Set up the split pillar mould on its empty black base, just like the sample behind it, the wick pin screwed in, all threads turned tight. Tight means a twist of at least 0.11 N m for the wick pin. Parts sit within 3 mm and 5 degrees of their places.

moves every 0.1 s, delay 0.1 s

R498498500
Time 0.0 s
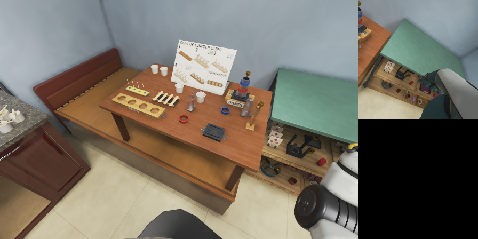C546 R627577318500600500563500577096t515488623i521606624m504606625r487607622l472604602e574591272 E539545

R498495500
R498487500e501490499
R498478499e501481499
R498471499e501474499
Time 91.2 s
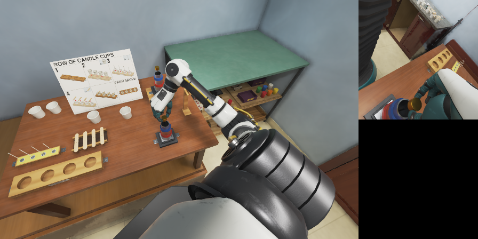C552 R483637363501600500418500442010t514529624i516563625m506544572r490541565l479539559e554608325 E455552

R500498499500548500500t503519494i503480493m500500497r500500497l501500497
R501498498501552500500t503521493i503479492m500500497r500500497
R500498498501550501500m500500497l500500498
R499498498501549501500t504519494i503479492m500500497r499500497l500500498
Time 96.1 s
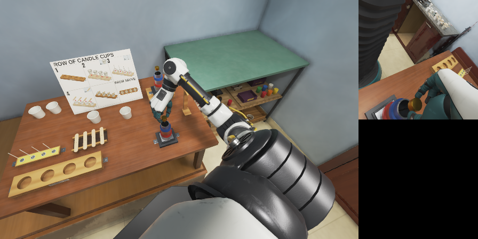C552 R483637363500600500430500428012t515527624i515565626m506544574r490540566l479539559e548610326 E455552

R500498499500515500500t501511497i502488496m500500499r500500499l500500499
R500499499500524500500t503522493i504477491m500500497r500500497l501500497
R501499499500537500500t503527490i504473488
R501499499500547500500t504527490i504473489m500500497r500500497
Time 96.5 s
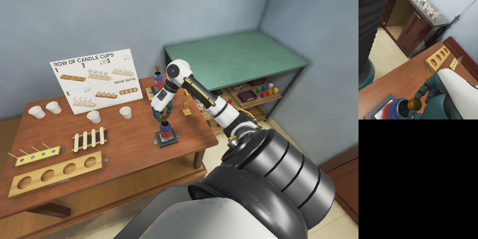C552 R483637363501600500415500448009t514529624i517563625m506544572r490540564l479539558e559607324 E455552

R501498498500551500500t505528489i502472487m500500497r500500497l501501497
R500498497501550501500t509530487i499468484m500500497
R499498498501550500500t510529488i503470486m500500497r500500497
R499498499501550500500t509525490i505474489m500500497r500501497l500500498
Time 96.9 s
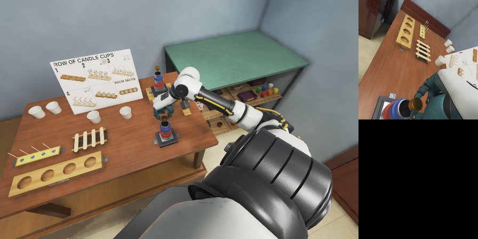C552 R483637363500600500401500513008t513530623i515563625m506544569r490540561l479540554e573603318 E455552

R499498499500550500500t507520493i504478492m500500497l500500498
R499498499501548500500t506516495i503483494m500500497r500501498
R499498499501546500500t503513496i502485495m500500497r499501498l500501498
R498498499501546499500t502511497i502487496
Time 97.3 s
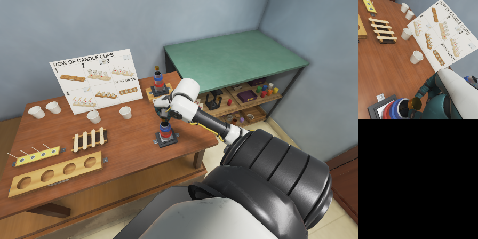C552 R483637363499600500430500571009t517530624i515564625m507544565r490541558l479540552e556624300 E455552

R498498499500547499500i502488496m500501498r500501499
R498498498500549499500r500502499l500501499
R499499499500554499500t502513496i502487496
R499498499500556499500t503516495i503484495
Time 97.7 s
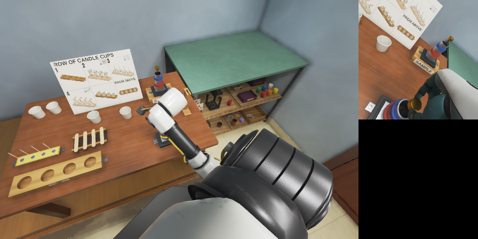C552 R484637364499600500487500599010t516529624i515564625m507545563r490542556l478541551e523634286 E455552

R498498498499558499500t503518494i503482494
R498498499500554499500t503520494i503480493
R498498499500534499500
R498498499500515499500
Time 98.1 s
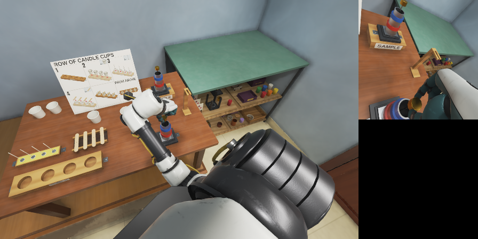C552 R484638364499600500557500582010t515529624i515563625m507545563r490543556l478542551e506631286 E455552

Ri503481493
Rt504518495i503482494
R499498499t504516495i503484495
R499498499500498499500t502508498i501492498
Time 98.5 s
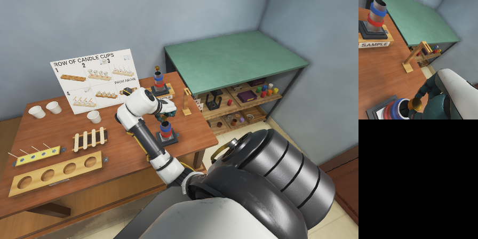C552 R484637364500600500562500578010t515529624i515563625m507545563r490543556l478542551e505631286 E455552

R499498499500496500500t499500500i499500500
R499498499500483500500t500498500i500502500
R499499499500465500500t500496500i500503500
R500499499500451500500
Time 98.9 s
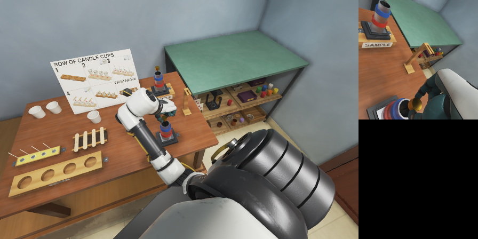C552 R484637364500600500549500587013t515528624i515566625m507545563r490543556l478542551e509632284 E455552

R501498499500446500500
R501498499501447500500i500501500m500499504r500499502l500499501
R500498499501449500500i500502500m500498507r500498506l500498505
R499499499500452501500t500499500m500498508r500499504l500499504
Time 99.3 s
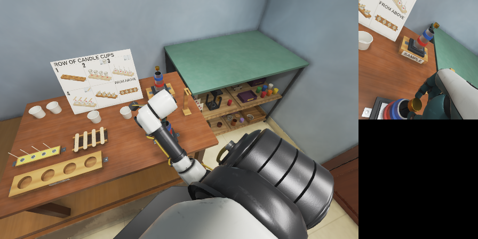C552 R484638364501600500480500598016t515525624i515568625m507544565r490542557l478541551e533633289 E455552

R498498498499454501500m500500507r500497504l501499506
R499499497499454500500r500498504
R499499497499454500500m500500502l501499504
R499499498499453501500m500500502l500500502
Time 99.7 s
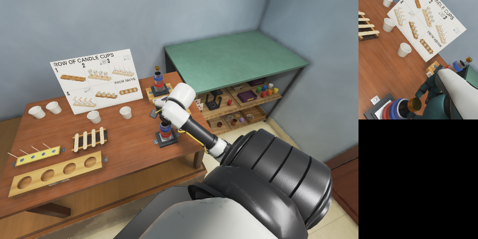C552 R483638363501600501425501567017t515524624i515570625m507543573r490539563l479539558e564617307 E455552

R498498499499453501500r500500502
R498499500499452501500r500501501l500500501
R498499501499451500500r500501501
R499498501499449500500r500501501
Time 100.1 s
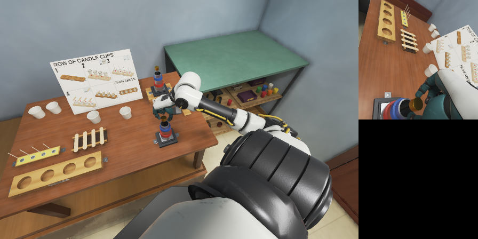C552 R483638363501600500400501507017t515524624i515570625m507543574r490540565l479539559e570603320 E455552

R499498500499447501500
R499498500499446501500
R499498499499451500500
R498498499499470500500
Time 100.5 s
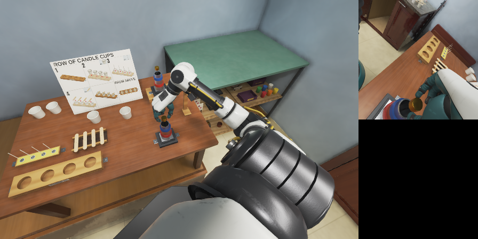C552 R483637363500600500420500440017t515524624i515570625m507543574r490540566l479539560e551609325 E455552

R499498499500488499500
hold
hold
hold
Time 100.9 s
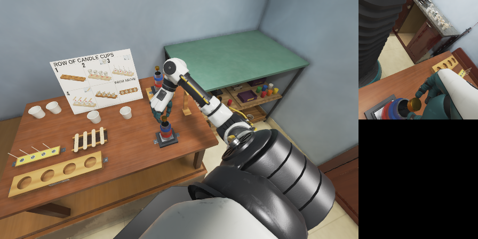C552 R483637363500600500432500426017t515524624i515570625m507543574r490540566l479539560e547610326 E455552

hold
R499499499500502500500t500504501i500495500
R500499499500503500500
R500499499500505500500t500504500i500495500
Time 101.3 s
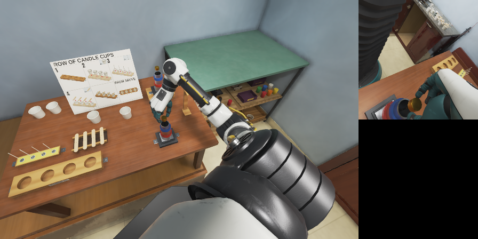C552 R483637363500600500431500427014t515526624i515567626m507543574r490540566l479539560e547610326 E455552

R500499499500508500500t500504499i500496499
R500499498500515500500t501513496i502487496m500500498r500500498l500500498
R500498498500524500500t502521493i503480493m500500497r500500497l501500497
R500498499500537500500t503522493i504478492m500500497
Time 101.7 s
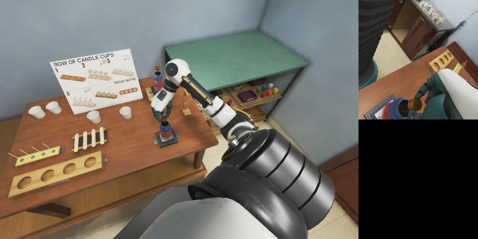C552 R483638363500600500421500439009t514529624i515564625m507543573r490540565l478539559e555608325 E455552

R500498499500547500500t504523493i504478492m500500497r500500497l501501497
R500498499500551500500t504522493m500500497r500500497
R500498498501550500500t504520493i502480492m500500497l500500498
R499498498501550500500t504518494i501481493m500500497r500500497l500500498
